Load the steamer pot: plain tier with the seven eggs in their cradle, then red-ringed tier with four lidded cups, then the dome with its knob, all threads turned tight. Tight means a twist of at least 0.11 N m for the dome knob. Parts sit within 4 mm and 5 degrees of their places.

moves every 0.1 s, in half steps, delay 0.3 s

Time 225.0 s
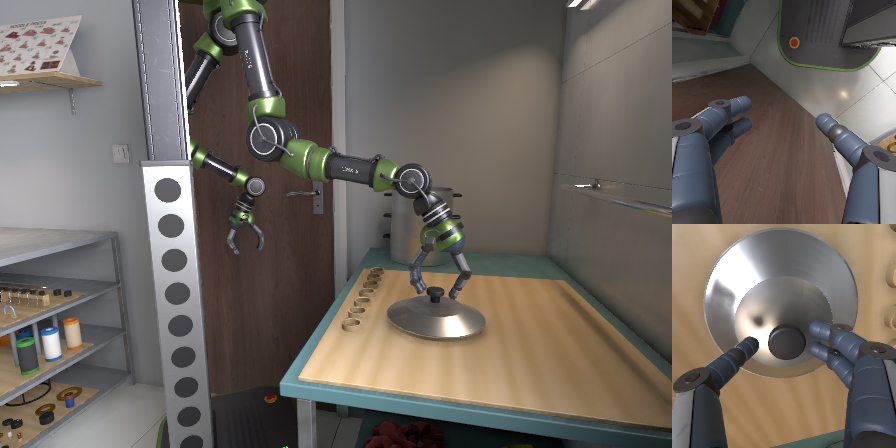C511 R552572442494600503412494547049t500466645i512533646m488532647e462491477 L417585589514599505407515467064t500541645i512460646m488460646e359476571

Rt500505500i500495500m500495500
Rt500505500i500495500m500495500
Rt500505500i500495500m500499500
Rt500505500i500495500
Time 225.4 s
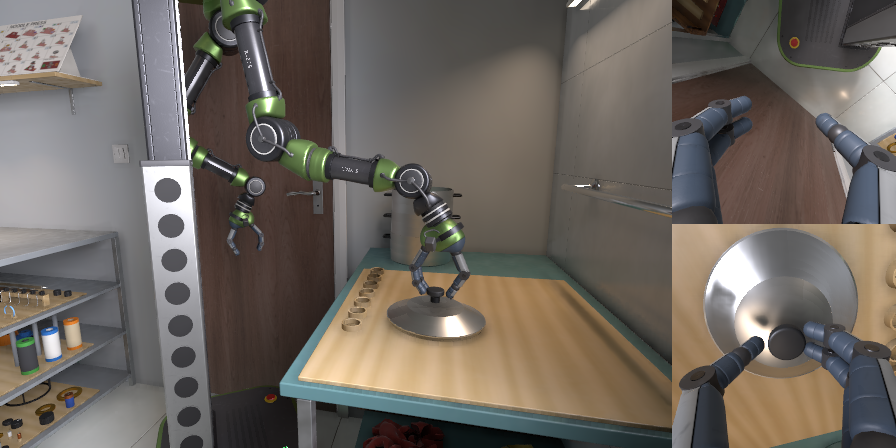C511 R552572442494600503412493547036t500473645i512527646m488526647e462491477 L417585589514599505407515467064t500541645i512460646m488460646e359476571

Rt500502499i500499499m500497499
Rt500509497i500493498m500490497
Rt500514494i500488496m500485495
Rt500514495m500486496
R498500501500504500500t500514495
R498500501500510500500t500514495i500488496m500486496
R498500501500526500500t500515495
R498500501500544500500
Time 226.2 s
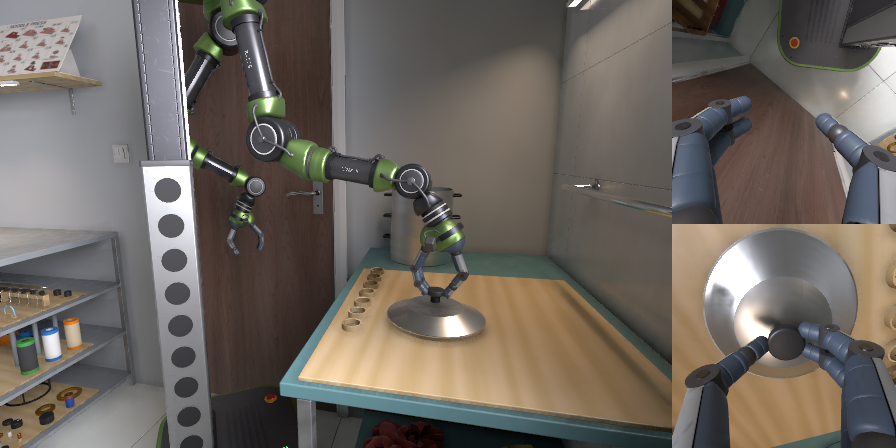C511 R552572442494600503412493547028t500478645i512522646m488524646e462491477 L417585589514599505407515467064t500541645i512460646m488460646e359476571

R496500499502572499500
R496500499502598499500t500516494i500487496m500485496
R496500499500618500500t500517494i500486496m500484496
R496500499498632501500
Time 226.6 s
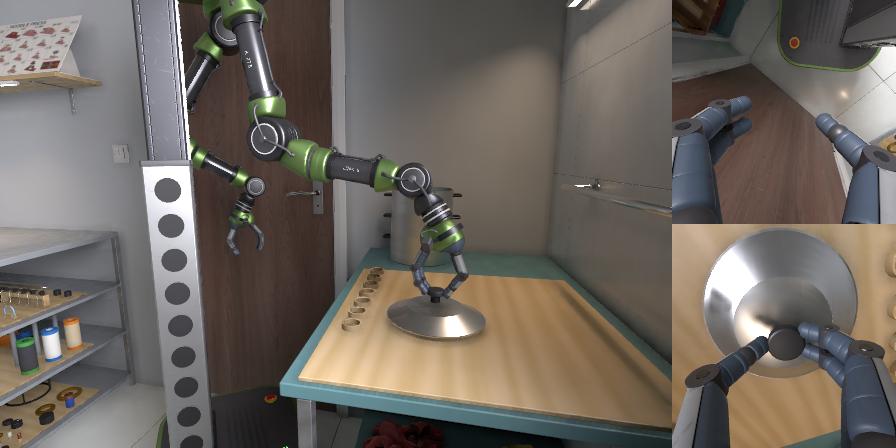C511 R552572442495600504422493562028t500478645i512522646m488524646e463491478 L417585589514599505407515467064t500541645i512460646m488460646e359476571

R496500499498642501500t500519492i500485495m500483494
R496500499498646501500m500482494
R496500499501646502500
R496500499501646502500t500519493i500484495
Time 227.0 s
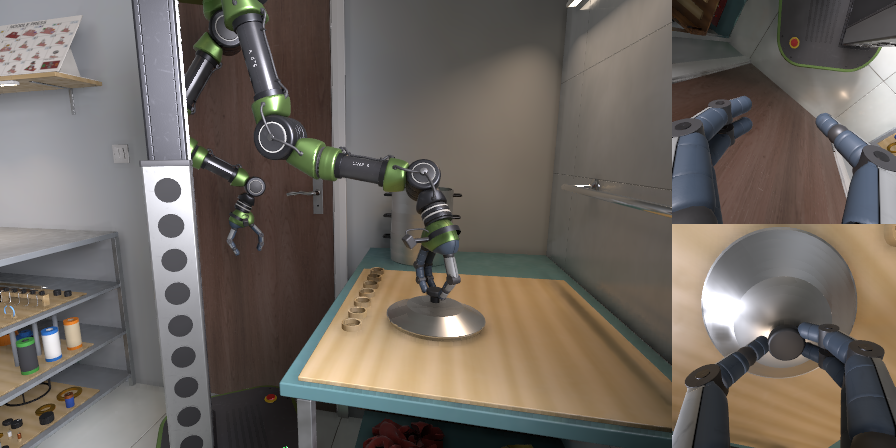C511 R551572442498600507469492595027t500478644i512522646m488524647e468490477 L417585589514599505407515467064t500541645i512460646m488460646e359476571

R496500501501646502500
R497500503501646502500
R497500503501646502500
R497500503502646501500
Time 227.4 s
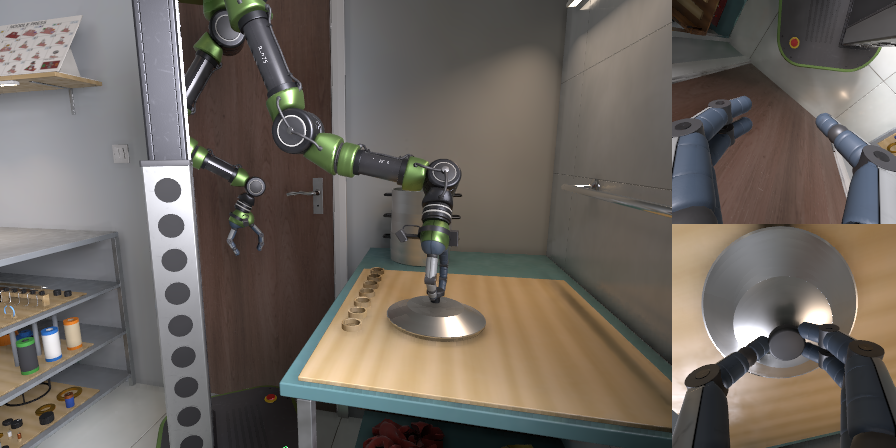C511 R551572442505600506551492585027t500478644i512522646m488524647e479486475 L417585589514599505407515467064t500541645i512460646m488460646e359476571

R497500505502646501500
R497500505502646501500
R497500505502646499500
R497500505504646499500
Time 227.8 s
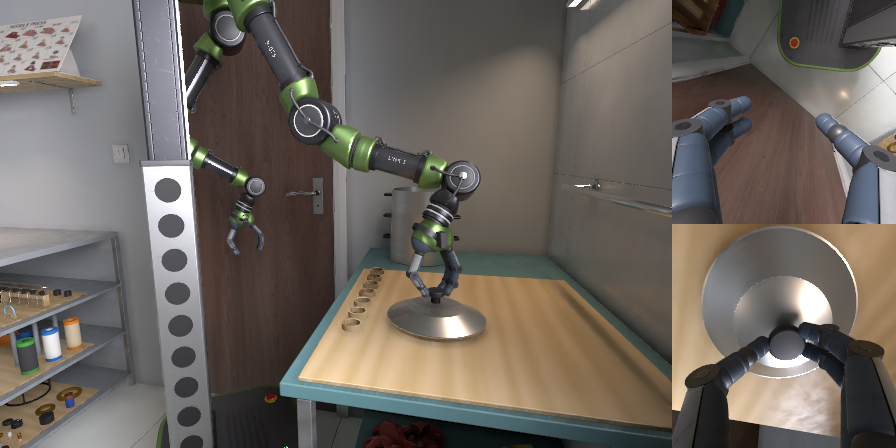C511 R551572442508600499600492506027t500478644i512522646m488524647e489481468 L417585589514599505407515467064t500541645i512460646m488460646e359476571

R499500504503646497500
R500500506503646497500
R502500506503646497500
R501500504503646497500
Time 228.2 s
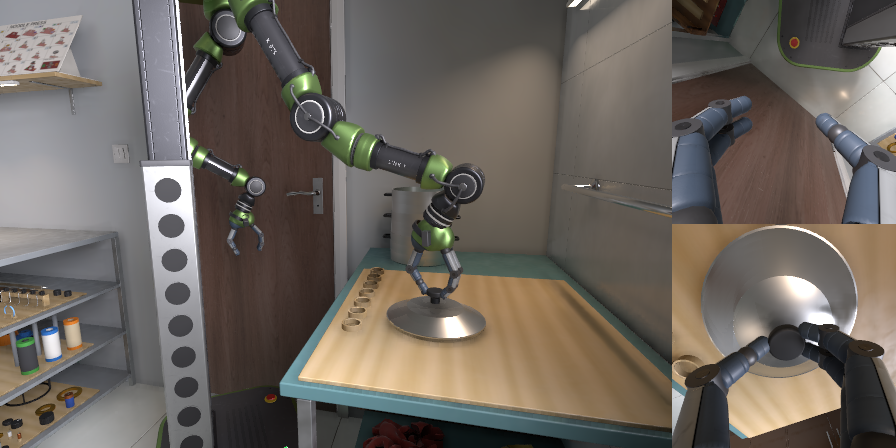C511 R551572442505600494577492437027t500478644i512522646m488524647e489481465 L417585589514599505407515467064t500541645i512460646m488460646e359476571

R503500503501646498500
R503500503501648498500
R503500503501648498500
R502500501501648496500
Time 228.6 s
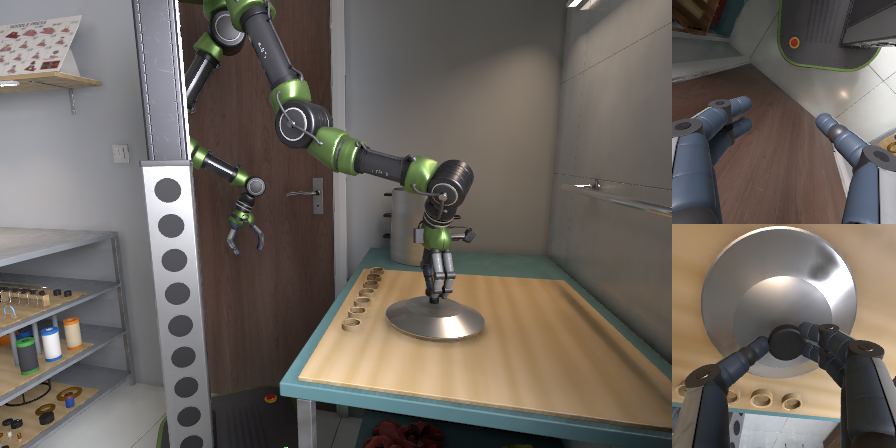C511 R551572442499600492503492400027t500478644i512522646m488524647e480485466 L417585589514599505407515467064t500541645i512460646m488460646e359476571

R502500499499644496500
R502500499499638496500
R502500499499626496500
R504500499498606494500
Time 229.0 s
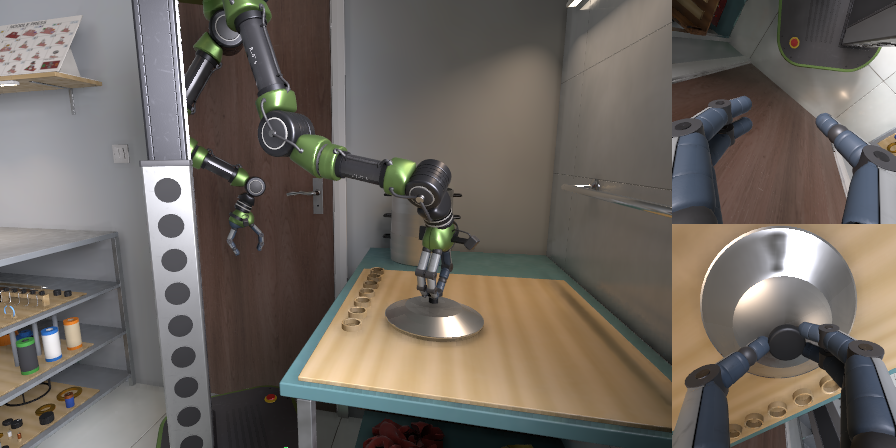C511 R551572442493600495426491433027t500478644i512522646m488524647e470489471 L417585589514599505407515467064t500541645i512460646m488460646e359476571

R504500501498582494500
R504500501497550497500
hold
hold
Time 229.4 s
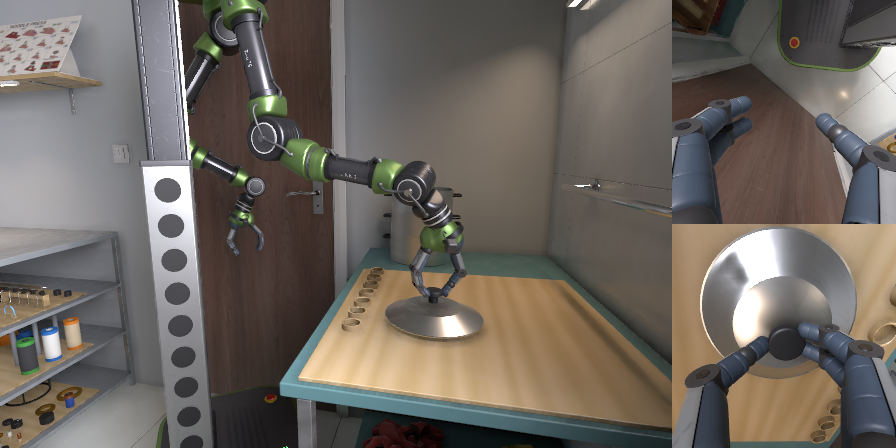C511 R551572442491600501400491503027t500478644i512522646m488524647e463491476 L417585589514599505407515467064t500541645i512460646m488460646e359476571

hold
hold
R500500500t500513496i500489497m500487496
R498500501t500504499i500497499m500496499
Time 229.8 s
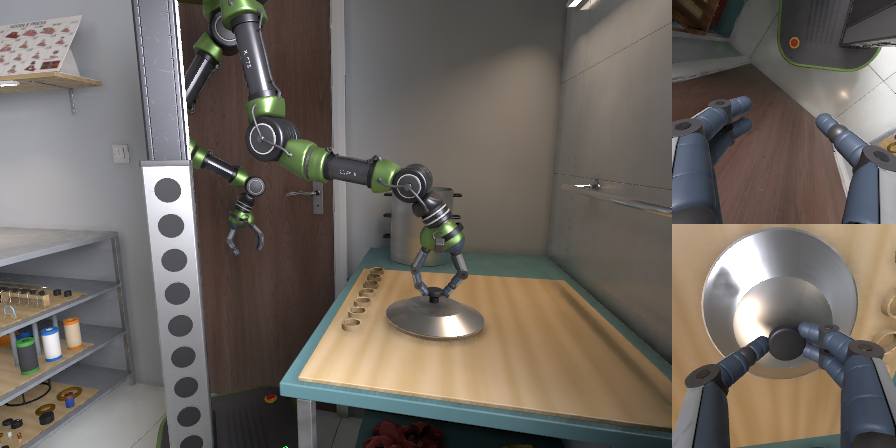C511 R552572442493600502403493524027t500478644i512522646m488524647e462491477 L417585589514599505407515467064t500541645i512460646m488460646e359476571

R498500501500498500500t500499500i500501500m500501500
R498500501500492500500t500498500i500502500m500502500
R498500501500474500500t500497500i500503500m500503500
R498500501500450500500t500496500i500505500m500504500
R498500501500420500500t500490500i500509500m500508500
R499498502502394499500i500507500m500506500
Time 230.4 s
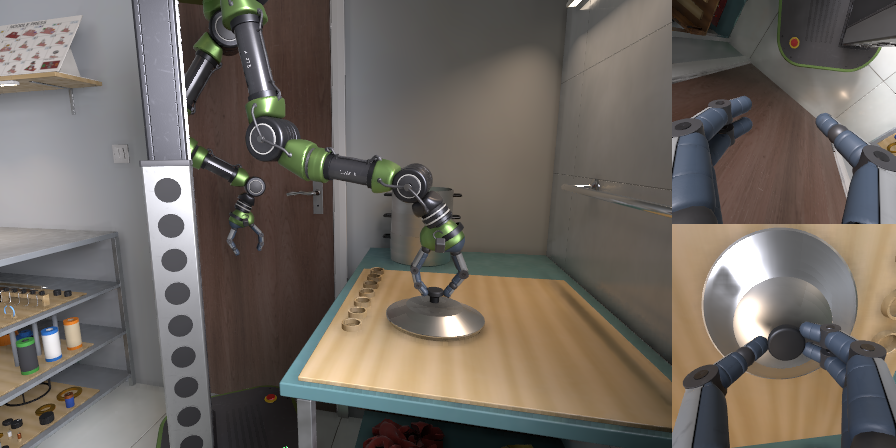C511 R552572442493600501403493522032t500476645i512524646m488526647e462491477 L417585589514599505407515467064t500541645i512460646m488460646e359476571

R499498502502376499500t500494501
R499498502501368498500
R501498502501364498500
R499498502502364499500
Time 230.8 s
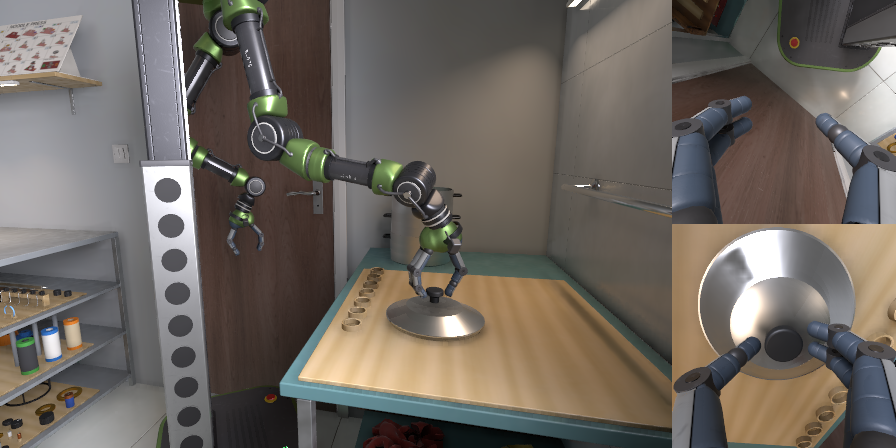C511 R551573442492600498404492474048t500467645i512532646m488532647e464491475 L417585589514599505407515467064t500541645i512460646m488460646e359476571

R499498502502364499500
R496498501501364502500
R496498501501366502500
R496496499501366502500
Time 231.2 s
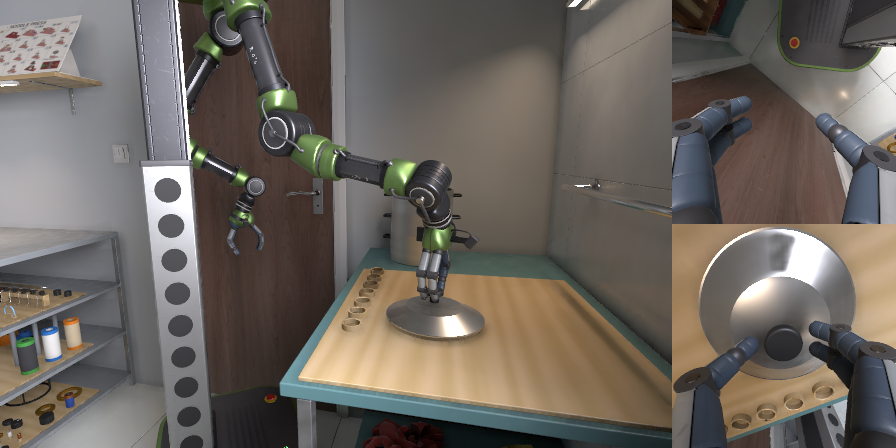C511 R551573442497600493460493409049t500466646i512533646m488533647e474487469 L417585589514599505407515467064t500541645i512460646m488460646e359476571

R496496499501366502500
R496496499501364502500
R496498501501364502500
R498498501499364502500
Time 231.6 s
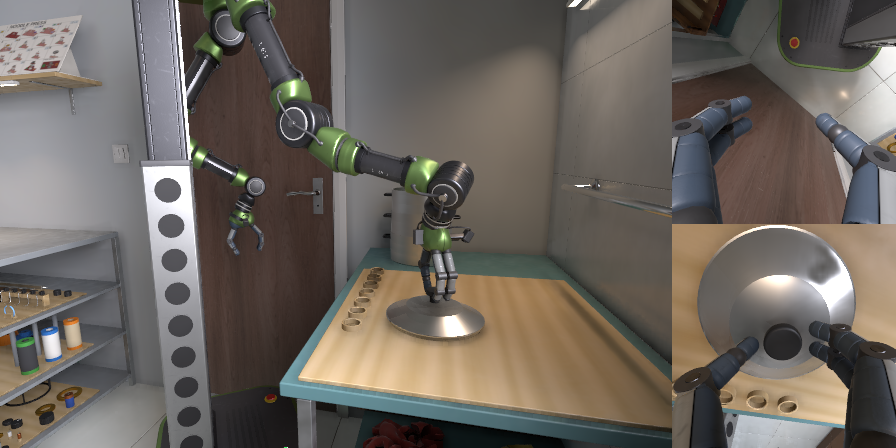C511 R551573442503600493528493404049t500466646i512533646m488533647e482484466 L417585589514599505407515467064t500541645i512460646m488460646e359476571

R498498499498364501500
R498498499498364501500
R498498499500364500500
R498498501499366502500
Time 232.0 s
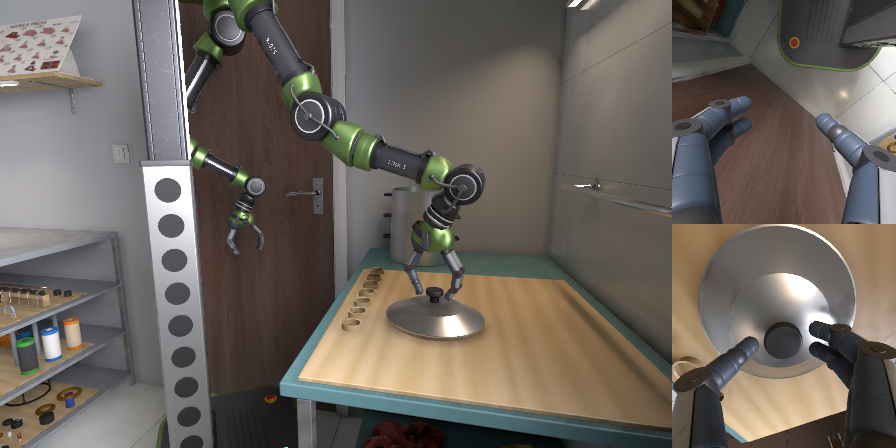C511 R551573442507600497593492463049t500466646i512533646m488533647e490480466 L417585589514599505407515467064t500541645i512460646m488460646e359476571

R498498501498366501500
R498498501498366501500
R498498499498364501500
R500498500498364501500
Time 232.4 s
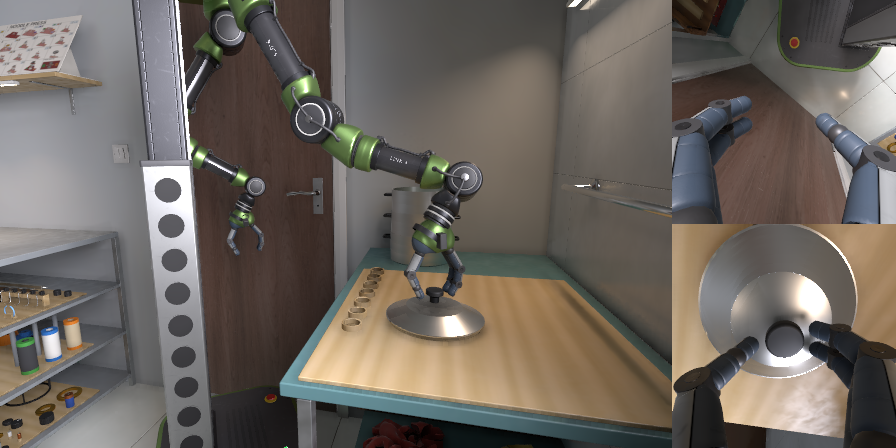C511 R551573442507600503595493531049t500466646i512533646m488533647e489481469 L417585589514599505407515467064t500541645i512460646m488460646e359476571

R500498500499364498500
R500498500499364498500
R500498500499366498500
R501498502499366498500
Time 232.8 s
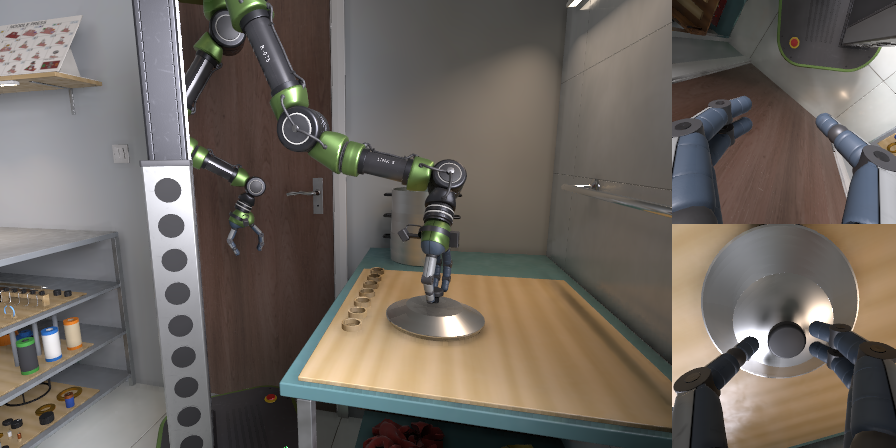C511 R551572442503600507543493590049t500466646i512533646m488533647e480486474 L417585589514599505407515467064t500541645i512460646m488460646e359476571

R501498502499370498500
R501498502499374498500
R500498500499390496500
R500498500499408496500
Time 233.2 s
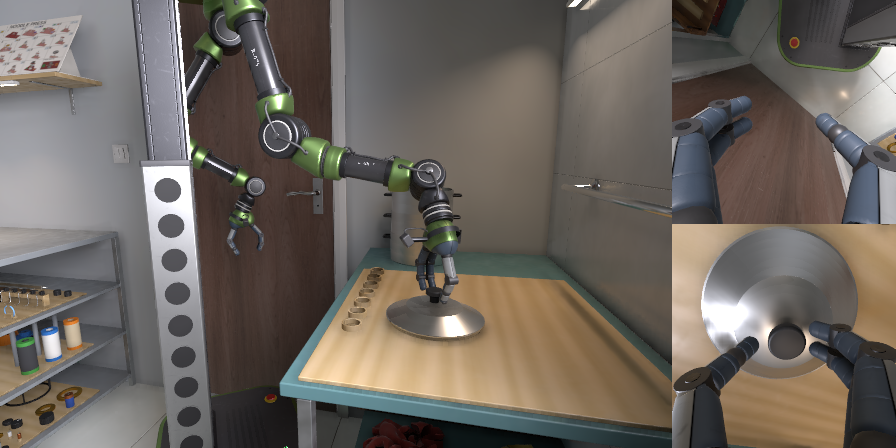C511 R551572442496600507465492593049t500466646i512533646m488533647e469489477 L417585589514599505407515467064t500541645i512460646m488460646e359476571

R499498498499438496500
hold
hold
hold
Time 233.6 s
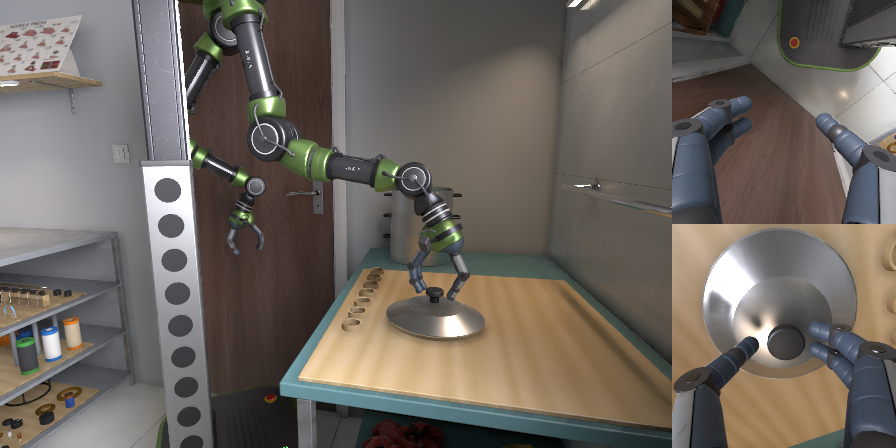C511 R552572442494600503414493551049t500466646i512533646m488533647e462491478 L417585589514599505407515467064t500541645i512460646m488460646e359476571

hold
Rt500505500i500495500m500495500
hold
Rt500505500m500495500
Rt500506500i500495500m500495500
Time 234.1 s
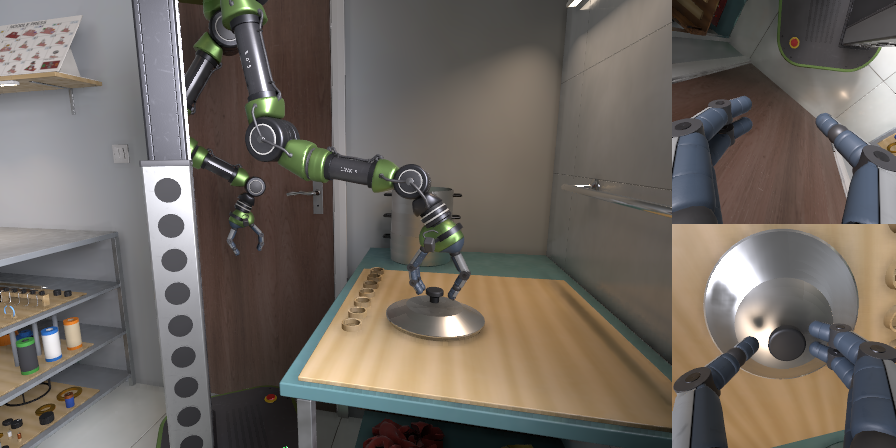C511 R552572442494600503412494547049t500466646i512533646m488533647e462491478 L417585589514599505407515467064t500541645i512460646m488460646e359476571

Rt500505500i500495500m500495500
Rt500506500m500495500
Rt500506500i500496500m500499500
Rt500506500i500496501
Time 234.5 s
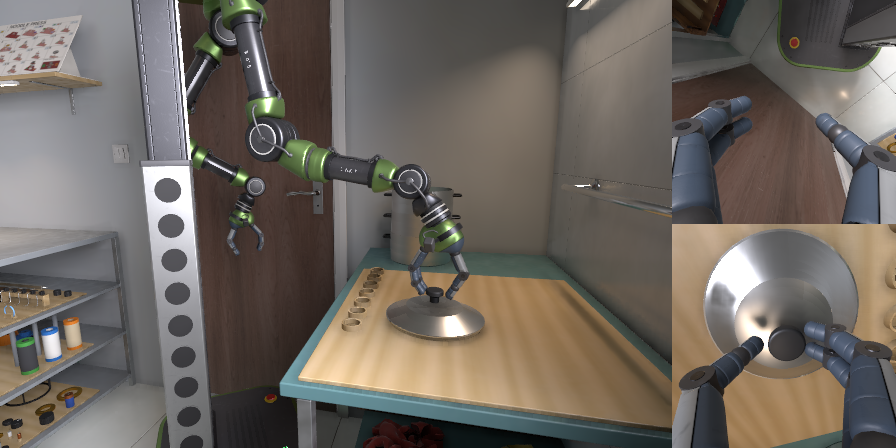C511 R552572442494600503412494547039t500471646i512528646m488528647e462491478 L417585589514599505407515467064t500541645i512460646m488460646e359476571

Rt500500499i500495500
Rt500506498i500496499m500494499
Rt500514495i500490497m500487497
Rt500517494i500489496m500486496
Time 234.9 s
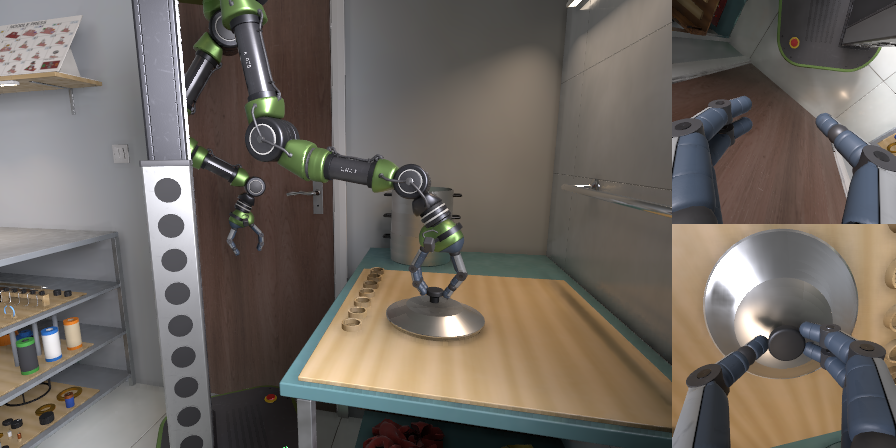C511 R552572442494600503412494547031t500477646i512524647m488526647e462491478 L417585589514599505407515467064t500541645i512460646m488460646e359476571

Ri500489496m500486496
R499500502500506500500t500516494i500489496
R499500502500516500500
R498500501500536500500t500516494i500488496m500485495
R496500501501558502500t500517494
R496500501502586501500
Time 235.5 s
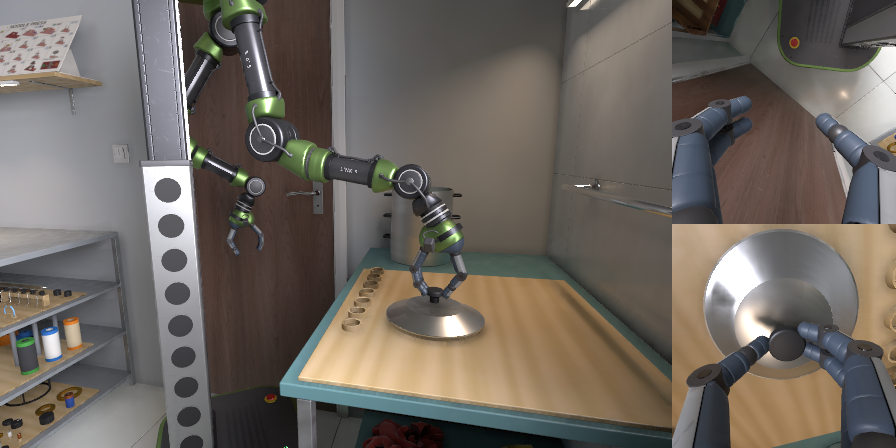C511 R552572442494600503412494548027t500478645i512522646m488525647e462491478 L417585589514599505407515467064t500541645i512460646m488460646e359476571

R496500501500608500500t500518493i500487496m500484495
R496502501500626500500t500520492i500486495m500483494
R496500499498638501500t500521492i500484495m500481494
R496500501498644501500
